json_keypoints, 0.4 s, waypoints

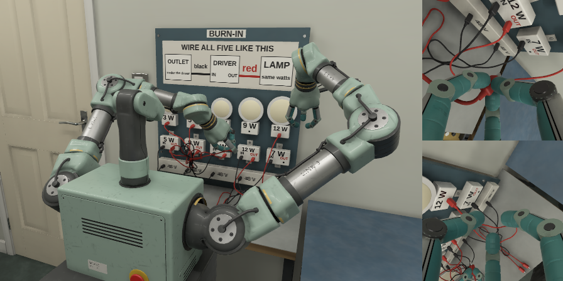R 502 -328 373, 56 1 -83, -83 -2 -56, 23, tips 0 -19 147, 17 10 146, -17 10 147. L 501 -94 253, 61 -37 -70, 70 -17 70, 5, tips 0 7 143, 12 -5 145, -11 -6 145. Base. Camera -505 -367 583, 91 32 -28, 34 -94 2
{"right": {"points": [435.7, -328.7, 473.1, 520.2, -327.5, 385.3, 484.6, -328.3, 361.4], "thumb": [0.0, -19.3, 146.7], "index": [16.9, 9.7, 146.2], "middle": [-16.8, 9.9, 146.6]}, "left": {"points": [428.3, -50.0, 337.4, 510.1, -96.5, 261.9, 492.5, -92.1, 244.3], "thumb": [0.0, 6.5, 142.7], "index": [11.7, -5.1, 145.2], "middle": [-10.9, -6.4, 144.9]}, "base": [0.0, 0.0, 0.000]}

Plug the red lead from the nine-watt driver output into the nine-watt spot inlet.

{"right": {"points": [436.0, -328.7, 473.0, 520.4, -327.5, 385.0, 485.0, -328.4, 361.4], "index": [17.2, 9.8, 146.3], "middle": [-16.1, 9.2, 145.9]}, "left": {"points": [483.3, -64.5, 348.1, 582.1, -107.3, 293.7, 566.0, -117.0, 277.7], "thumb": [0.0, -1.5, 138.6], "index": [-14.4, 2.7, 128.2], "middle": [13.9, 2.9, 128.0]}}
